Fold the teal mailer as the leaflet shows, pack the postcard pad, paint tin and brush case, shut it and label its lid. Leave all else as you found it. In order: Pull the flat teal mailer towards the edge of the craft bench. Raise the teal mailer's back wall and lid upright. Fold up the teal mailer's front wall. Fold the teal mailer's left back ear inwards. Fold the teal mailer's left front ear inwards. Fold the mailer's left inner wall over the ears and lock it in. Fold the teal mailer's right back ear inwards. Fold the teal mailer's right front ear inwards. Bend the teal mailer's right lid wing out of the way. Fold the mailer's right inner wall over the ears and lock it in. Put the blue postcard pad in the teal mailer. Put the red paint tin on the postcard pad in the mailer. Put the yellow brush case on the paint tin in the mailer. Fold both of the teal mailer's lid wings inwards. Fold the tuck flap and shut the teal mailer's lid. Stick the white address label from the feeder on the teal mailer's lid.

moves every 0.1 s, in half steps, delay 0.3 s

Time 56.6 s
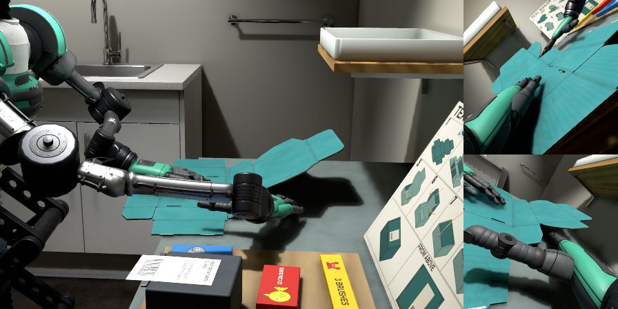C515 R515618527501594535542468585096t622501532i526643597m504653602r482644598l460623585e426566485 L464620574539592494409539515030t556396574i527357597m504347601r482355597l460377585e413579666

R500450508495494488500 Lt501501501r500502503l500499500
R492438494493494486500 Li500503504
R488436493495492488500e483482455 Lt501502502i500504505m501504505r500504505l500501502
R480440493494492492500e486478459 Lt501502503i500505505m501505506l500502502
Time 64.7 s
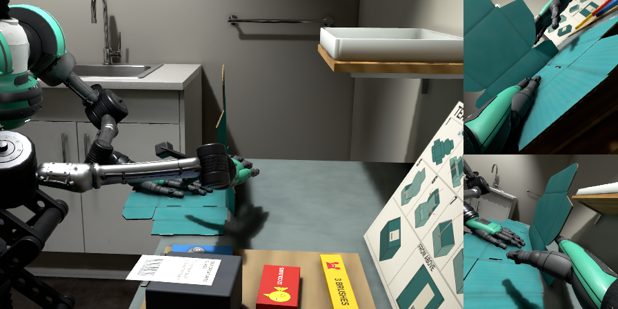C515 R492600536487587548536459584096t585535603i526643597m504653602r482644598l460623585e412565470 L465623573543590492411544515030t555396574i527357597m504346602r482355597l460377585e411580666

Rt500499501 Lt501501500
Rt500498501
Lm502510509
Rt500498501 Lt500501501
Rt499498501 Lt502501501r501503504
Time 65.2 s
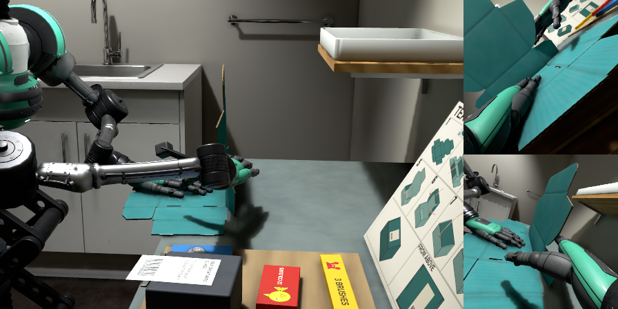C515 R492600536487587548536459584096t586532603i526643597m504653602r482644598l460623585e412565470 L465623573543590492411544515030t555396574i526357597m504346602r482355597l460377585e411580666

R506500500496500492500 Lt503501500m501510510
R512498501491500479500 Lm501511511
R518496499488502469500t499500501 Lt499500501
R520494499486502465500t499500501 Lt499500501m501510511
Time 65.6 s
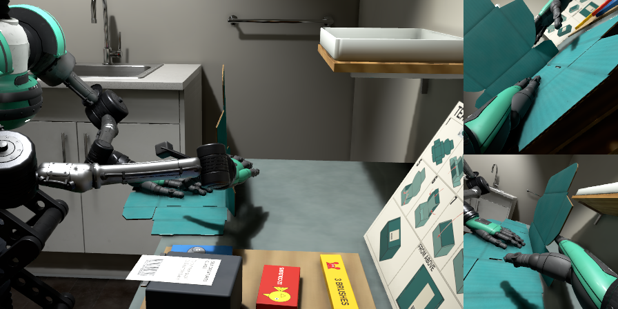C515 R492600536487587548536459584096t586529605i526643597m504653602r482644598l460623585e412565470 L465623573543590492411544515030t555396574i527357597m504347602r482355597l460377585e411580666

R520494499486500465500 Lr501503503
R520494501488500465500t499499501 Lm502510510
R520494501490500465500 Li500508508m502509509
R520494501490500465500t499499501
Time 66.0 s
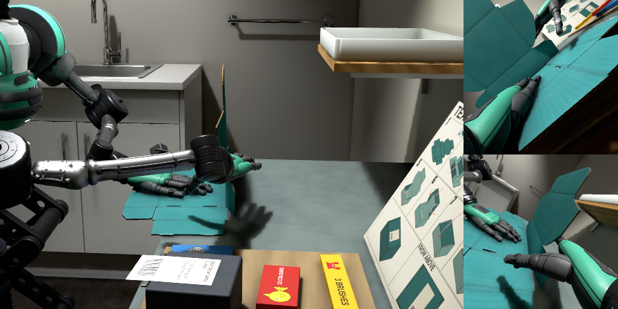C515 R497599536508591540528460587096t584529606i526643597m504653602r482644598l460623585e410565468 L465623573543590492411544515030t555396574i527357597m504346602r482355598l460377585e411580666

R520496501490502463500t499500501e487498489 Lm502510510r501503504
R520496501492502463500t499500501
R518496501494504464500t499500501
R518496499494504464500t498500501 Lr501504504
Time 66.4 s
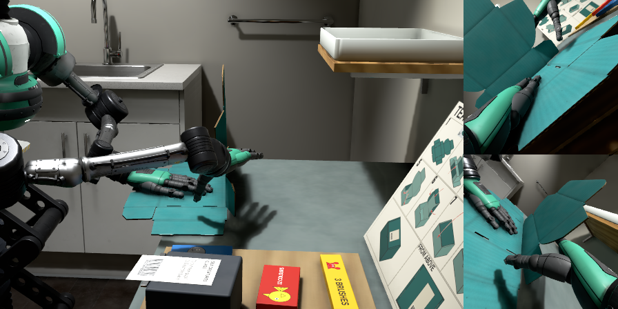C515 R502597536532589533517460590096t583528607i526643597m504653602r482644598l460623585e407565466 L465623573543590492411544514030t555396574i527356597m504346602r482355597l460377585e411581666

R518496499496504464500t498499501 Lr501505505
R518496501496506464500t498499501 Lr501504504
R518496501498510466500t498500501 Lr500503503
R518494499498510470500
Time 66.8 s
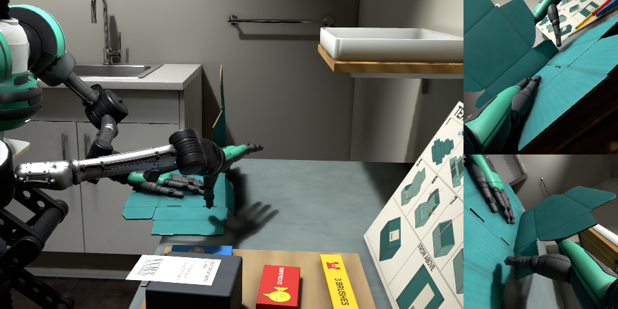C515 R506596536553580528510461592096t582528608i526643597m504653602r482644598l460623585e405566465 L465623573543590492411544514030t555396574i527357597m504346602r482355598l460377585e411581666

R520494499498510474500 Lt499500501m501511510
R524492501497510478500t499500501
R526496507499508484500
R529500512t500493500e517506515
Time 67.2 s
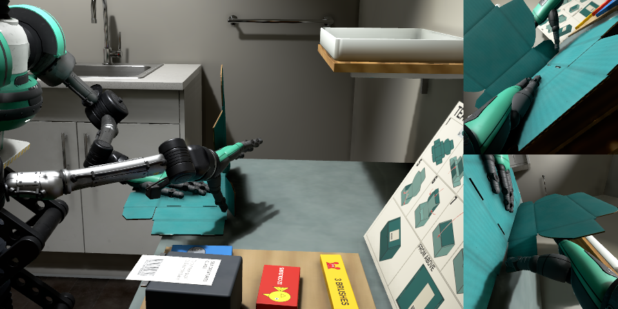C515 R510594535573565523506461592096t579527609i526643597m504653602r482644598l460623585e401570466 L465623573543590492411544514030t555396574i527357597m504346602r482355597l460377585e411581666

R529502516500500500500t500491500
R529502518500498504500t500492500 Lt499501501m502511511
R525504521502498506500 Lr501503503
R525506523502498506500
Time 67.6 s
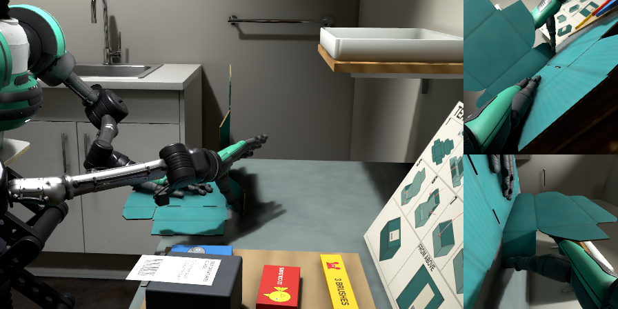C515 R516593537581556519506461592096t579524609i526643597m504653602r482644598l460623585e403573469 L465623573543590492411544515029t555396574i527357597m504347602r482355597l460377585e411580666

R523508525500498506500 Lt498500501
R518506527500496506500 Lt500500501r501503504
R513504521502498504500
Lt499500501
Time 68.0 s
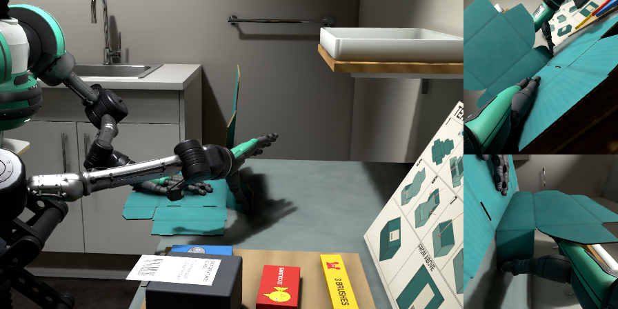C515 R521593541578559520506461592096t580517609i526643597m504653602r482644598l460623585e409573474 L465623573543590492411544515030t554396575i527357597m504347602r482355597l460377585e411580666

Lt500501500
R502502502500500500500 Lr501503503
hold
Lt501500500
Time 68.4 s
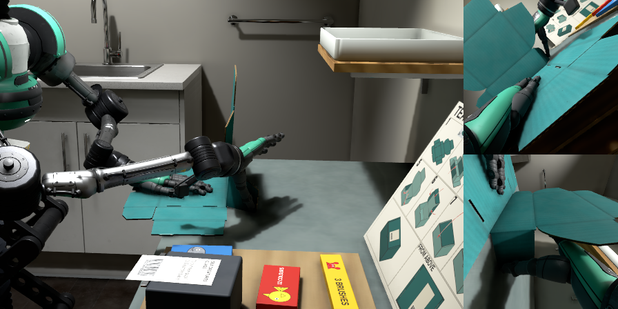C515 R523594545576562522505461592096t579516610i526643597m504653602r482644598l460623585e412573476 L465623573543590492411544514029t554396575i527357597m504347602r483355598l460377585e411580666

R502502494 Lr500503503
R501502482 Lt500500501
R501502474 Lt498500501
R500502472t500499500 Lt497499501m501511511
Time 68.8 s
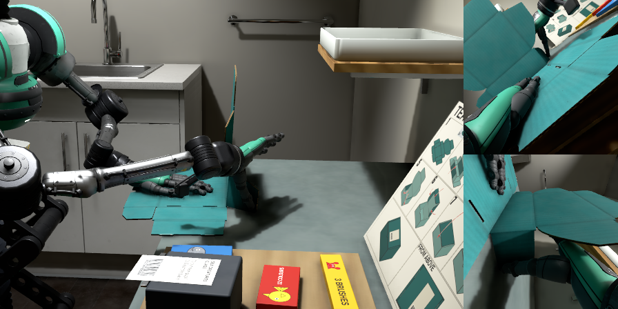C515 R523594545576562522505461592096t579515610i526643597m504653602r482644598l460623585e412573476 L465623573543590492411544514030t553396574i527357597m505347602r483355597l460377585e411580666

R498502472t500497500 Lt496499501
R496502470 Lt496499501
R498500468500502502500 Lt499500500
R496500466500502504500
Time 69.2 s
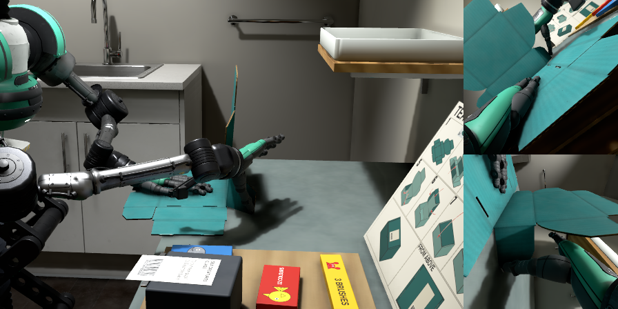C515 R523594540576562522505461592096t579517610i526643597m504653602r482644598l460623585e410573474 L465623573543590492411544514029t553396574i527357597m504347602r482355597l460377585e411580666

R497498456500504508500e489482477 L498514504
R499496440499508512500e490472469 L502498502
R496492428501514522500 L502478502t501500500
R487490419502520532500 L496462502t503501500m501509509r500502502e514484505
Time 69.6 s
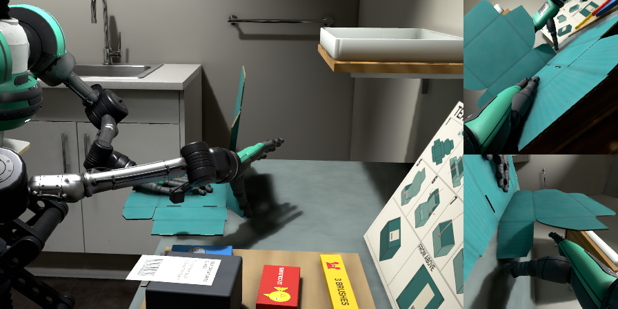C515 R521594532575563521507461592096t579514610i526643597m504653602r482644598l460623585e407571470 L465623573543590492411544515029t552395574i527357597m504347602r482355597l460377585e411580666

R474488422504524540500 L488446501t503501500i499504504m500507507r500498498e514480507
R460490432505524544500 L478428501502504504500i500495495m500497498e512480509
R443494449507524545500 L482422505504516506500i500493493m499493494e512466527
R426498464512524543500 L495424514509536511500t501500500i500493493m499493493r500499499
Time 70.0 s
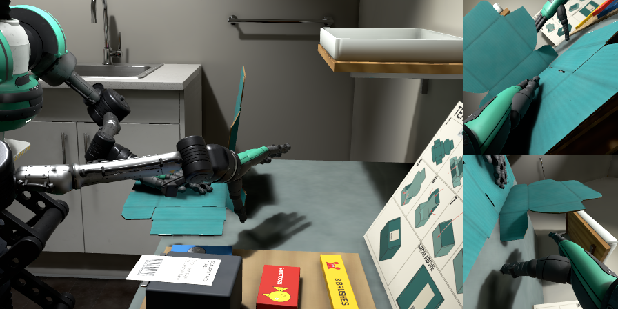C515 R520593519566573514521463590096t579514610i526643597m504653602r482644598l460623585e405565464 L465619574540591493410541515021t553395574i527364604m505355611r483358600l460377585e413579666

R413502475514520539500 L509434521513552513500
R407506483514516533500 L515450523513558515500m500497496
R403510488512512527500 L519462523513558515500
R400512492513510521500 L523470521513558515500t501500500
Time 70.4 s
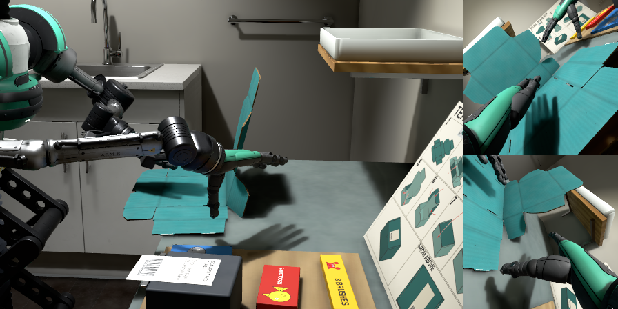C515 R507592506542590509548469582096t579514610i526643597m504653602r482644598l460623585e397553455 L462604575535593492411536529027t555396574i527358598m505350607r483356598l460377585e416571672

R422512496511506515500 L525476521513558515500
R462506498 L527480522513556515500
R492502500502500502500 L531484522513556515500t499500500
L535488520511558515500
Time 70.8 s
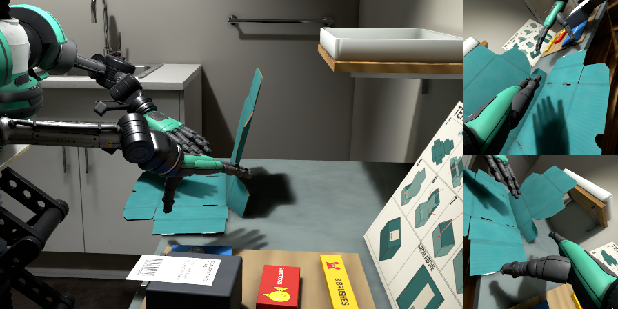C515 R486594503525596515562473573096t579514610i526643597m504653602r482644598l460623585e383538448 L464595579521597490429522567028t556396574i526357597m505351607r483355598l460377585e415554684

L533490518511558515500
L533492518513558515500
L523496513509546511500t498499500
L512498505504522504500t500500501
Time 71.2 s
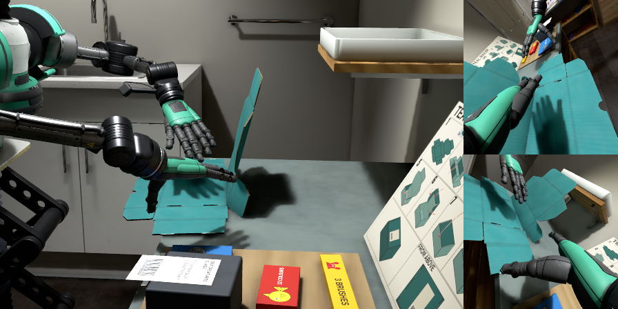C515 R481595503522596517564472572096t579514610i526643597m504653602r482644598l460623585e381533448 L470592584508600495462508592028t557397574i526357597m505351607r483355598l460377585e419544684

Lt501500500
Lt501500500
hold
Lt499500500
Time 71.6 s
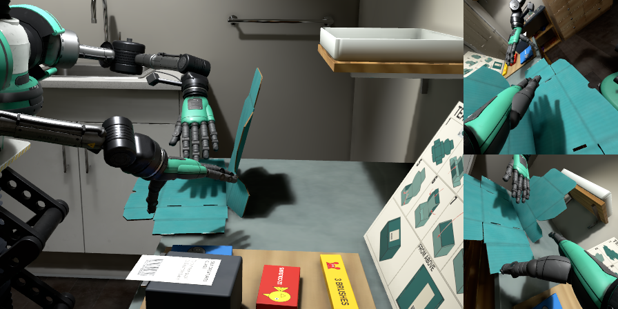C515 R481595503522596517564472572096t579514610i526643597m504653602r482644598l460623585e381533448 L475591587500600500492500600028t555396574i526357597m505351607r483355598l460377585e425544678

Rt498499501l500501498
Rt496496503i499495506m500498503
Rt477488510i498487513m500488511r501495506l500500499
Rt457480513i496472523m500472519r502485514l503496505
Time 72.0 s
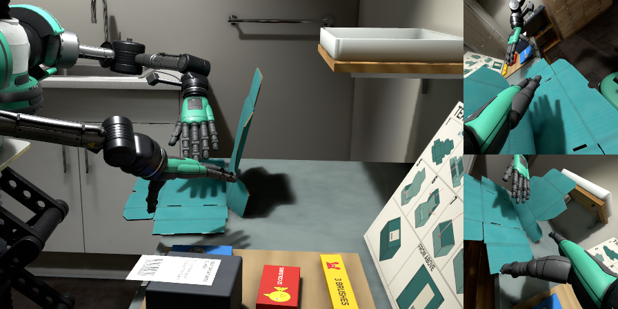C515 R481595503522596517564472572096t579514610i526643597m504653602r482644598l460623585e381533448 L475591587501600500492500600028t556396574i526357597m505351607r483355598l460377585e425544678

Rt447479509i496470520m500466518r504470521l507490510
Rt462485503i497480512m500467511r504477515l509489511
Rt478492499i498487506m500480505r503484508l508488510
Rt491497499m500489502r501488504
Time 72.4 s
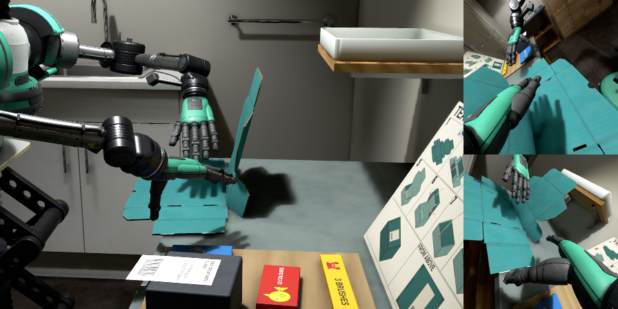C515 R481595503522596517564472572096t557503620i524630610m504640613r483639604l461621588e381533448 L475591587501600500492500600028t556396574i526357597m505351607r483355598l460377585e425544678

hold
Rt498500500l501497502 Lm500494493
Rt499500500 Lt511508504i499505505m500498497
Lt523533520i498512512m499506505r501505506l501501501
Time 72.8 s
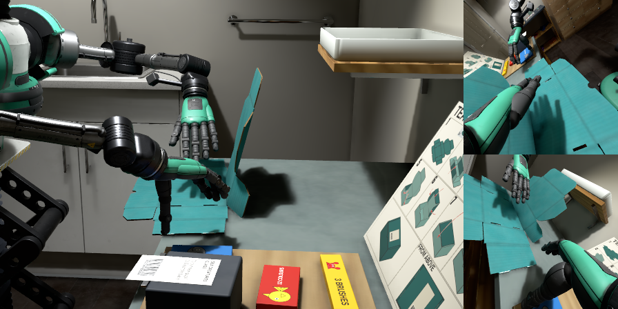C515 R481595503522596517564472572096t517488623i521607624m504608625r487613620l470607601e381533448 L475591587501600500492500600028t556396574i526357597m505351607r483355598l460377585e425544678

Lt514562538i496527522m499525517r502515514l504505507
Lt480585545i496527520m499538517r504523518l508512513
Lt441586530m500536511r504530517l509514513
Lt449557513i498514507r503521510l507509508
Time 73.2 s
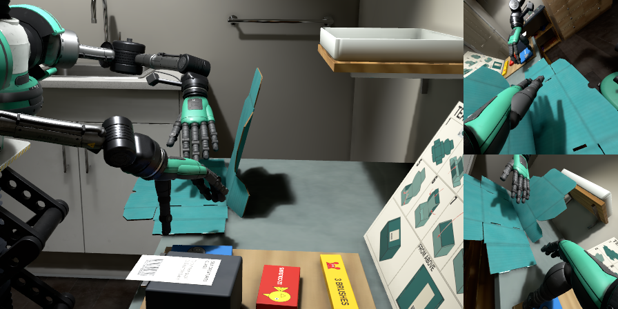C515 R481595503522596517564472572096t515488623i521605624m504606625r487607621l471604602e381533448 L475591587501600500492500600040t573414586i525364605m504354611r483358601l460378586e425544678

Lt466530499r501514505
Lt487511497l502505503
hold
Lt497502499
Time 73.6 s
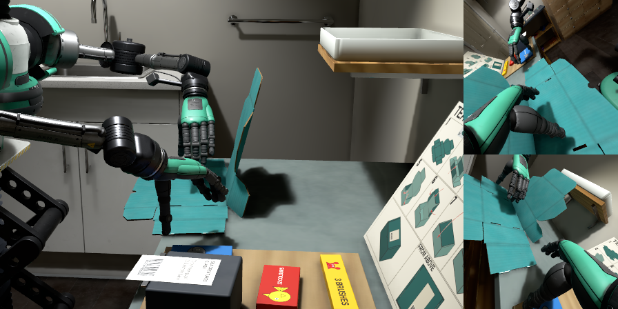C515 R481595503522596517564472572096t515488623i521605624m504606625r487607621l471604602e381533448 L475591587501600500492500600096t525505625i521391623m504393625r487389620l470392599e425544678

hold
hold
hold
B492500500
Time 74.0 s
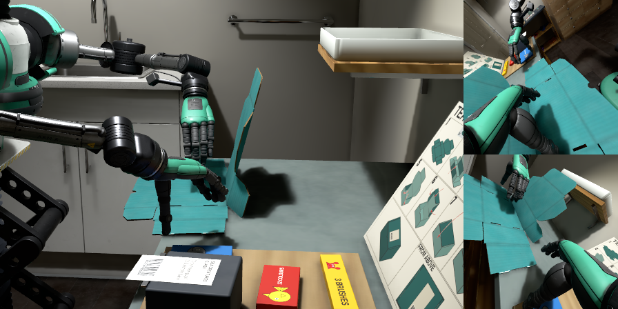C515 R481595503522596517564472572096t515488623i521605624m504606625r487607621l471604602e381533448 L475591587501600500492500600096t516512623i521394624m504394625r487393621l472399604e425544678

B477501499
B464501498
B462501498
B471501499
hold
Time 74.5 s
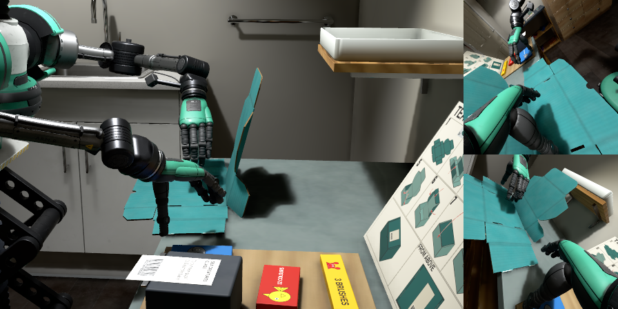C515 R476596503521596517564473572096t515488623i521605624m504606625r487607621l471604602e372534448 L471592587500600500492500600096t515512623i521394624m504394625r487393621l472399604e417544678

R514510501
hold
L504502500
hold
